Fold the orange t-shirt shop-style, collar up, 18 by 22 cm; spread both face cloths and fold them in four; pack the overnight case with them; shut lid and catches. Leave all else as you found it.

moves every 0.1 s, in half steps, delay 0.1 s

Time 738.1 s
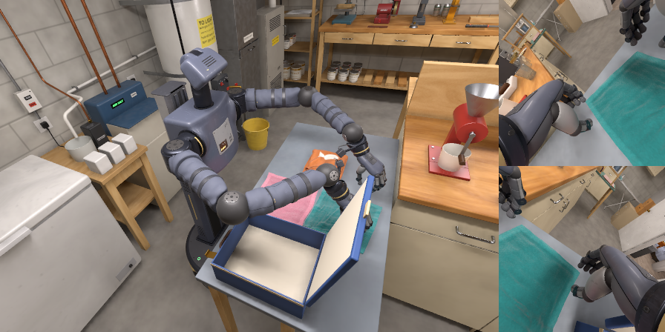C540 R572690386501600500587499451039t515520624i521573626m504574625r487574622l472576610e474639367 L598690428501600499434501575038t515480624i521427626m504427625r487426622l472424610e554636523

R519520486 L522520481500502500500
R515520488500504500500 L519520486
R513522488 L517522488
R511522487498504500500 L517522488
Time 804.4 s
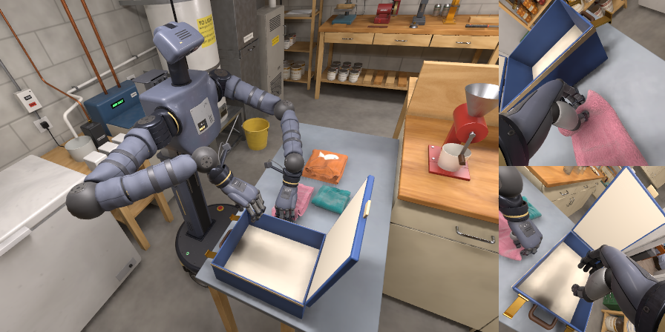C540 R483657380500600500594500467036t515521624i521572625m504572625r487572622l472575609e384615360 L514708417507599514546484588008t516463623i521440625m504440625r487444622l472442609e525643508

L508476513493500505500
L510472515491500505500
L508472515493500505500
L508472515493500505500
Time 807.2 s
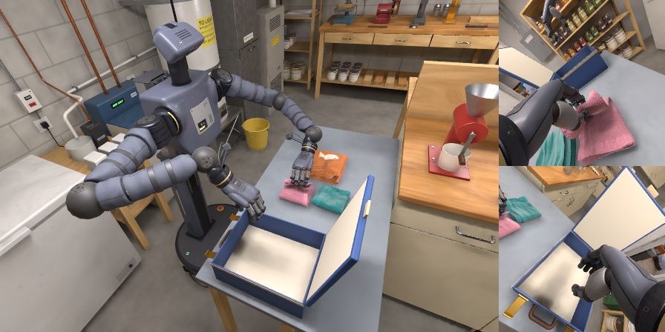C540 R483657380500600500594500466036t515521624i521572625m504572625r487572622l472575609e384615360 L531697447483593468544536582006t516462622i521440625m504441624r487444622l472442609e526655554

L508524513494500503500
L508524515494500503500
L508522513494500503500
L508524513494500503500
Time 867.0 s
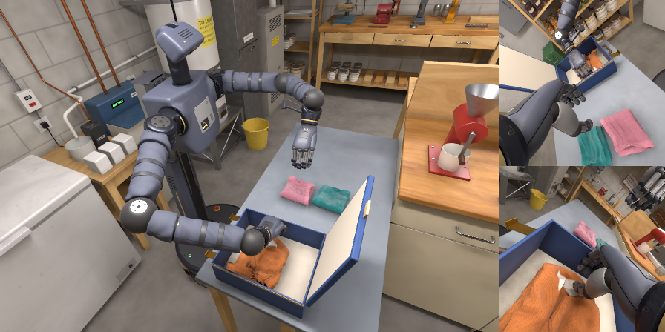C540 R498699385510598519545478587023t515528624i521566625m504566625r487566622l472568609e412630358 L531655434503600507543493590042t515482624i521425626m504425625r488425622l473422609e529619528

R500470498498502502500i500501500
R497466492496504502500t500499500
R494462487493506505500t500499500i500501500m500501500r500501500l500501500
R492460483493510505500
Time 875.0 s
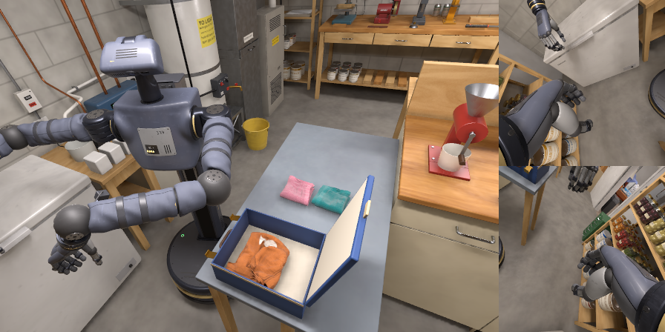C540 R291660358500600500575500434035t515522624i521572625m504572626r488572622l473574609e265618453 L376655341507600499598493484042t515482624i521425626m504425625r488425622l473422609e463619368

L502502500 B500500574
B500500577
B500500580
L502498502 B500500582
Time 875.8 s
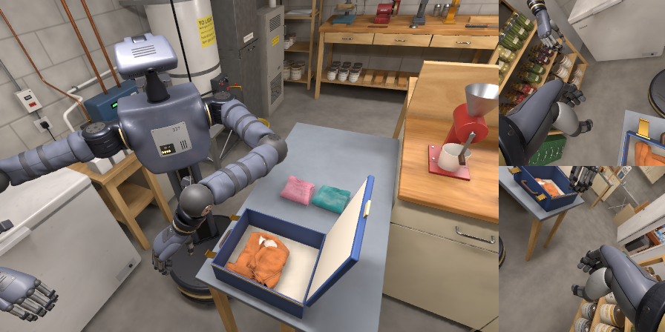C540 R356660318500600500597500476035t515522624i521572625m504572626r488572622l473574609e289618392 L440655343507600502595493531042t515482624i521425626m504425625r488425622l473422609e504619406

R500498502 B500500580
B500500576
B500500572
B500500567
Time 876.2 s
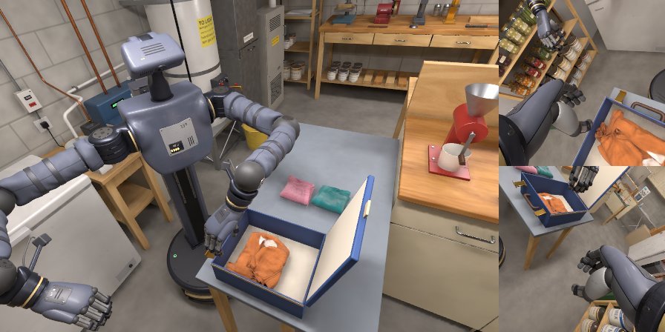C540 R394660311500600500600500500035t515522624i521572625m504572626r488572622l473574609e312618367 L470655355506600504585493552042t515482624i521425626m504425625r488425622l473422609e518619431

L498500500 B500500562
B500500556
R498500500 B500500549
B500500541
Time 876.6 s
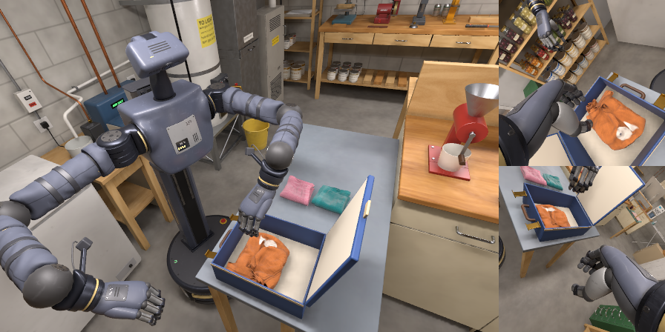C540 R423660312500600500598500518035t515522624i521572625m504572626r488572622l473574609e333618351 L490655368505600505574493567042t515482624i521425626m504425625r488425622l473422609e523620453

R496500500 B500500534
L498500498 B500500526
B500500517
R498500498 L498498498 B500500508
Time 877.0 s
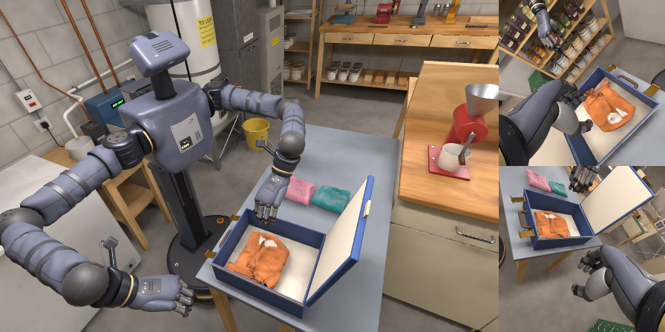C540 R438660315500600500596500527035t515522624i521572625m504572626r488572622l473574609e346618344 L499655377505600505568493573042t515482624i521425626m504425625r488425622l473422609e525620466

hold
R498500498500502500500
L498500500
R500498502
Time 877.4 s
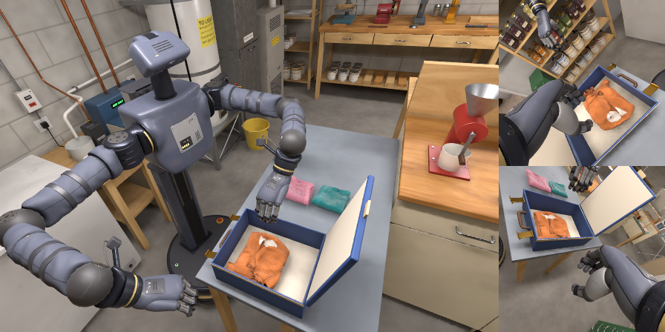C540 R439660314500600500596500527035t515522624i521572625m504572626r488572622l473574609e348618344 L500655377505600505567493574042t515482624i521425626m504425625r488425622l473422609e525619467

hold
hold
R502500502t500499500i500501500m500501500r500501500 L500500502500498500500
R520504516500494500500t500498500i500502500m500502500r500502500l500502500 L501500512500488500500
R538508530500488500500t500496500i500504500m500504500r500504500l500504500 L504502522498478500500
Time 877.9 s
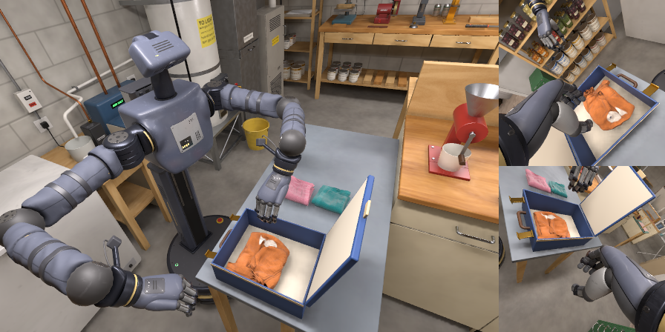C540 R439660315500600500596500527035t515522624i521572625m504572626r488572622l473574609e349618343 L499655377505600505566493575042t515482624i521425626m504425625r488425622l473422609e525619469

R547508537500486500500 L507502527498472500500
R548506537500486500500t500496500i500503500m500503500r500503500l500503500 L507502527498472500500
R547508537500486500500r500502500l500502500 L505500526498472500500
R546510535500484500500t500497500i500503500m500503500r500503500l500503500 L505500524498472500500
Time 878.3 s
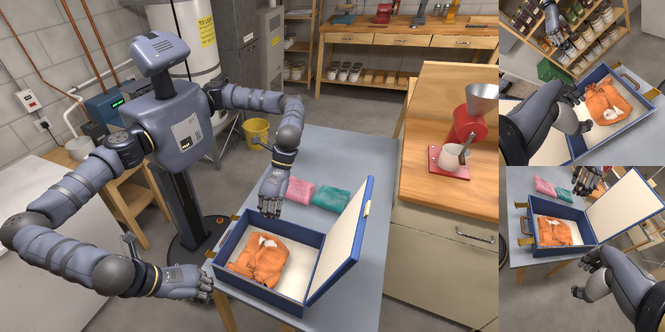C540 R448662322500600500593500536043t515518624i521576625m504576626r488576622l473578609e354619341 L500656382504600505552494585042t515482624i521425626m504425625r488425622l473422609e529619475

R546508535500484500500 L505502526498472500500
R546508535500486500500t500497500i500503500m500503500r500503500l500503500 L505502526498472500500
R547508537500486500500i500503500 L505502528498472500500e510486531
R547508537500486500500t500497500i500503500m500503500r500503500l500503500 L505502526498472500500t500499500
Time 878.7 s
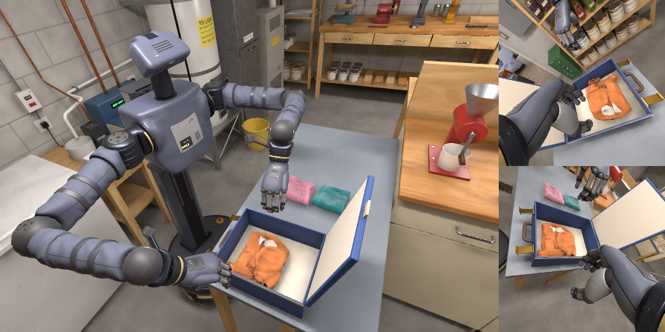C540 R458664329500600500589500546048t515515624i521579625m504579626r488579622l472581609e363620338 L501656388503600504533495594042t515482624i521425626m504425625r488425622l473422609e531618483

R546508535500486500500t500497500r500503500e541500491 L505502526498472500500
R546510535500486498500t500496500i500503500m501503500r500503500l500503500e545496491 L505502526500472502500
R546508535500486498500m501503500r500503500e547500493 L505502526500472500500
R544508535500486500500t500497500i500503500m500503500r500503500l500503500 L505502528498472500500
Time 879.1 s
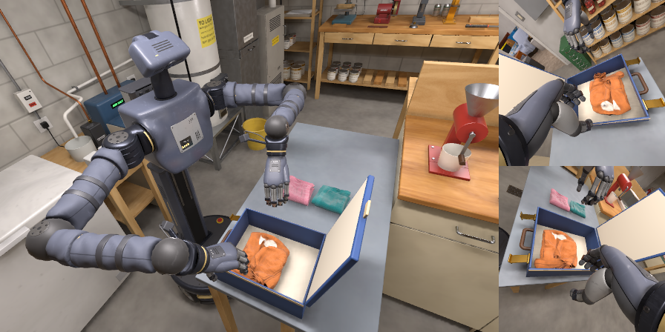C540 R468666337500600500583500555055t515512624i521582625m504582626r488582622l472585609e372621336 L502656393502600503512497599041t515481624i521425626m504425625r488425622l473422609e533616490

R544508535500486500500t500497500i500503500m500503500r500503500l501501500 L505500526498472500500
R542512535500486500500t501497500i500503500m500503500r500503500l500503500 L505502526498472500500i500501500m500501500l500501500
R540514534498486500500t501497500i499503500m500503500r500503500l501501500 L503500526498472500500
R538514532498486500500t500497500i499503500m500503500r500503500 L505502526500472500500
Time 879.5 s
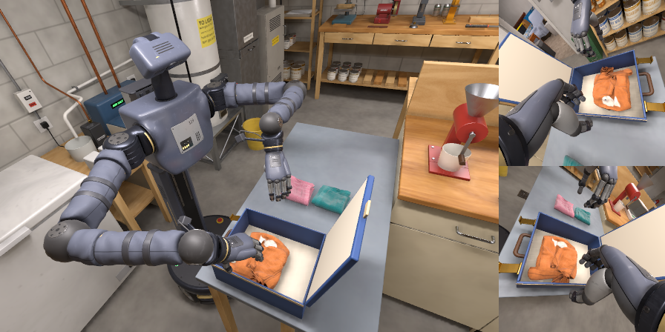C540 R477668345500600500577500564062t515508624i522585625m504585626r487586622l473587609e383622335 L503657399501600502491498600041t515481624i521425626m504425625r488425622l473423609e534616495

R536514532498488500500t500497500i500503500m500503500r500503500l500501500 L505502526500472500500e502490514
R534516530498488500500t500496500i500503500m500504500r500503500l500502500 L505502526498472500500e502492516
R532518531500488500500i500503500r500503500l500503499 L505502526498472500500e502496514
R532520533500488502500t500496500i500504500m500503500r500503500l500504498 L503504526500472500500r500501500e501496510
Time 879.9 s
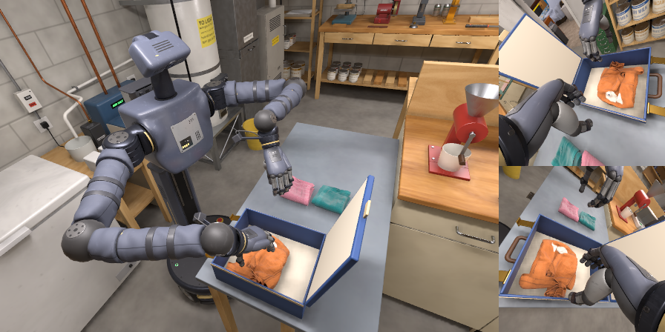C540 R485671351499600499570501571069t515505624i521589626m504589626r487590622l473590609e392623336 L505657404500600501470499596040t515481624i521426626m504426625r488425622l473423609e535614499

R534516532498488500500t500497500m500503500r500503500l500504498 L505502526500472500500
R532516533498486500500t500496500i500504500m500504500r500504500l499507498 L505500524498474500500
R532516531498486500500t500497500 L502500516498484500500
R532518533498488500500t500496500i500504500m500504500r500504499l499506498
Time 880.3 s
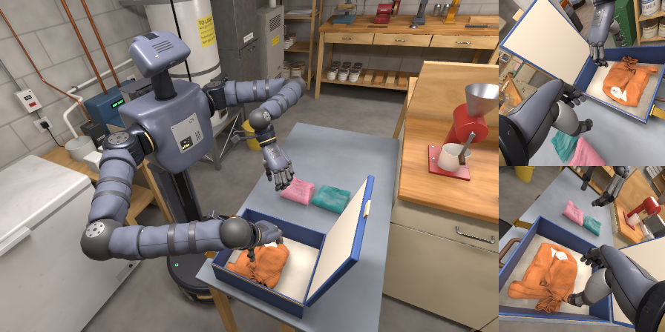C540 R492675358499600498563502577078t515501624i521593626m504593626r487593622l473592608e401625337 L505658409500600500451500587040t515481624i521426626m504426625r488425622l473423609e535614501

R534518532498488502500
R534518530498488502500t500496500i500504500m500504500r500504500l500503498
R532518531498486500500
R532518533500486500500t500496500i500503500m500504500r500504500l500505498
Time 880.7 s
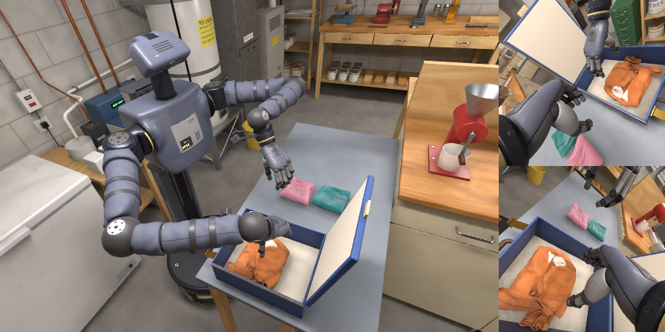C540 R499679365498600496556504583086t515496624i521598626m504597626r487598621l473596606e411627340 L506658410500600499449501586040t515481624i521426626m504426625r488426622l473423609e535614502

R532516533500488500500i500502500l499505498
R529516529498490500500e538502518
R518510518498492500500
R507502507
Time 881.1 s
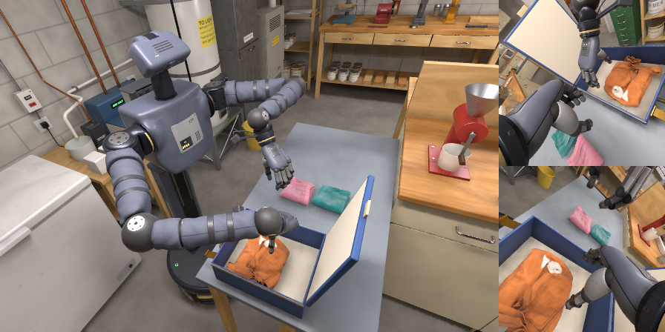C540 R506683371498600496548505588094t515492624i521601625m504601626r487601621l472600604e420629344 L506658410500600499449501586040t515481624i521426626m504426625r488426622l473423609e535614502

hold
hold
hold
R502508502500502500500t500504500i500497500m500497500r500497500l500498501
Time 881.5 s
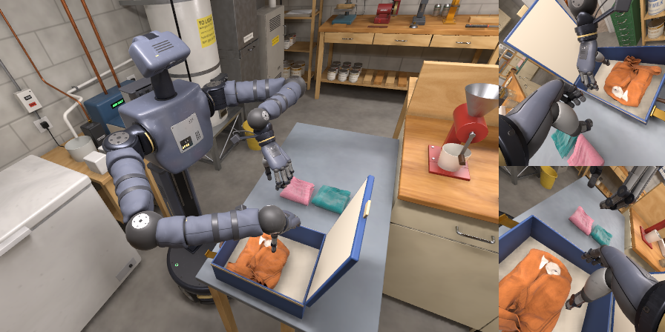C540 R507683372498600495546505589094t515492624i521601626m504601626r487601621l472601604e422629345 L505658410500600499450501586040t515481624i521426626m504426625r488426622l473423609e535614502

R502516502t500504501i500498501m500500499r500495500l500496502
R502520504498502500500t500503500i500498500m500498500r500497500l500499501
R502518504498502500500t500504500i500497500m500495500r500494500l500498501
R502518504t500503499i500492499r500494500l501497501
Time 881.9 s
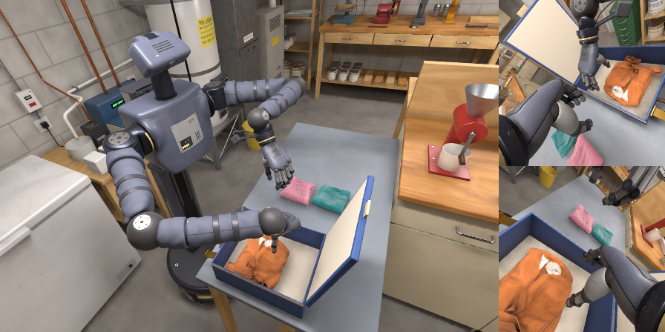C540 R507686373497600495547506588089t515496625i521599626m504600625r487598621l472598606e422630345 L506658410500600499450500586040t515481624i521426626m504426625r488426622l473423609e535614502

R502520502498502502500t500506500m500492500l501495502
R504520504t500504500i500497500m500495500r500495500l500495502
R504520504498502500500t500505500i500495500m500495500r500494500l499494502
R502520504t500504500i500495500m500495500
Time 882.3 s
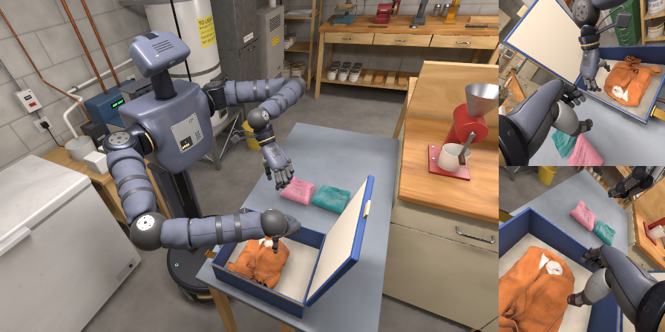C540 R508690373496600494548507587075t515501625i521591625m504592625r487591621l473591608e423632346 L505658410500600499450501586040t515481624i521426626m504426625r488426622l473423609e535614502

R502518504500502500500t500507500i500492500m500495500r500495500l500497500
R502518502500504500500t500504500i500496500m500495500r500495500l500500499
R502518504498504500500t500507500i500495500m500495500r500495500l500502499
R502520504t500504500i500496500m500495500r500495500l499503498
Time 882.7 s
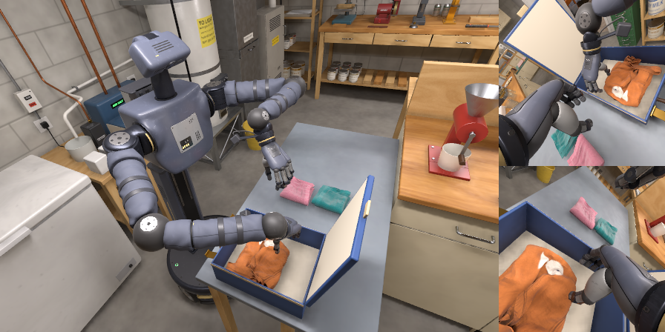C540 R508694374496600493550508586063t515508625i521584626m504586626r487585621l473583611e424634347 L505658410500600499450501586040t515481624i521426626m504426625r488426622l473423609e535614502

R502518504t500507500i500495500m500495500r500495500l499499498
R502518504498502502500t500504500i500495500m500495500r500495500l499508498e504498504
R502518504t500507500i500495500m500495500r500495500
R504518502498502500500t500504500i500495500m500495500r500495500
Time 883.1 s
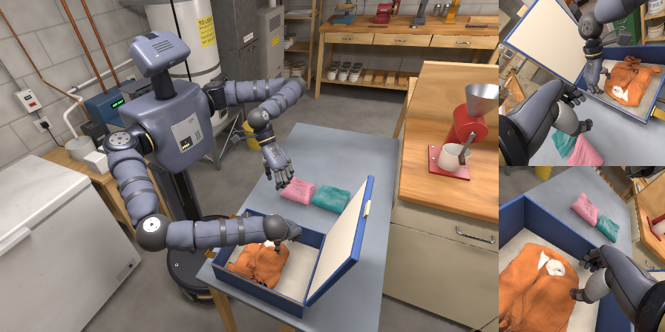C540 R509698375495600492551509586051t515514625i521579626m504580626r487578621l473583610e425635348 L506658410500600499450501586040t515481624i521426626m504426625r488426622l473423609e535614502

R502520502t500504500i500495500m500495500r500496500
R500518502500502500500t500504500i500496500m500495500r500497500
R500516502t500502500i500498500m500499500
R500516502t500507499i500496499m500498499r500495500
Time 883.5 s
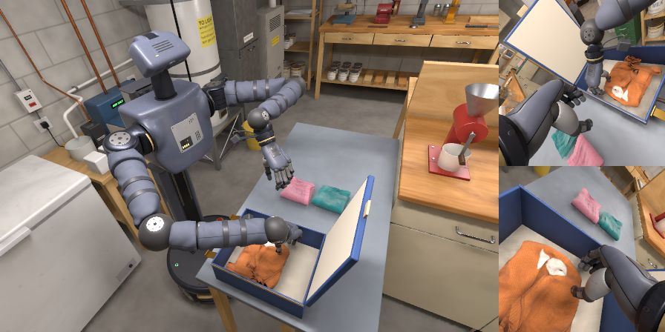C540 R509702375495600492552510585040t515519625i521573626m504574626r487573621l473590609e425637348 L506658410500600499450500586040t515481624i521426626m504426625r488426622l473423609e535614502

R500516500t500501500i500498500m500499500r500497500l500493500
R500516500t500505499i500497499m500497499r500495500l500484500
R500516500t500499500i500502500m500500501r500503500l499488500
R500516500
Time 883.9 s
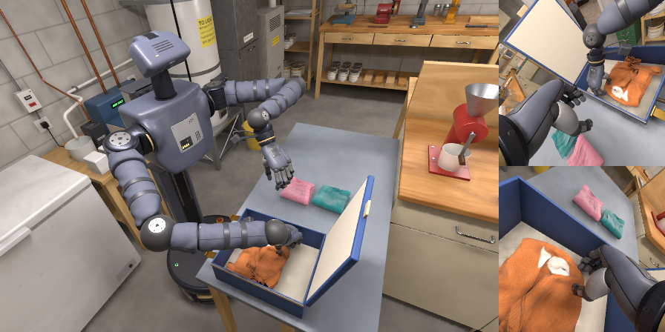C540 R510706375495600492552510585033t515523624i521570625m504572625r487569621l473582610e426639349 L506658410500600499450500586040t515481624i521426626m504426625r488426622l473423609e535614502

R500516500m500501500l500498500
R500516500
R500514500t500499500i500501500m500499499r500498500l501496500
R498510498t500504500i500499500m500498500r500494500l500493500
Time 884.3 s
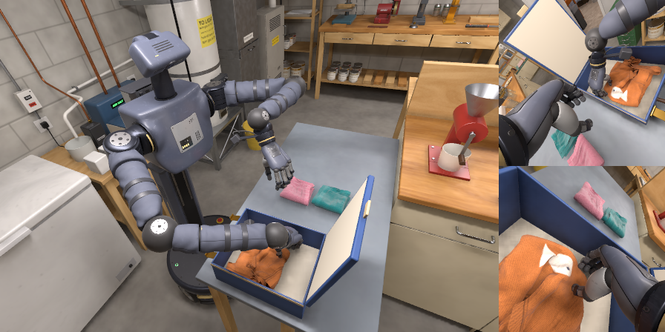C540 R510709375495600492552510585035t515522624i521572625m504572625r487573621l472575609e426641350 L505658410500600499450501586040t515481624i521426626m504426625r488426622l473423609e535614502

R498506498498500500500t500508499i500497500m500497500l500494500
R498506496t501511498i500495499m500497499
Rt501511498i500495499m500497499r500498500l500498500
R498506498m500497499r500498500l500498500
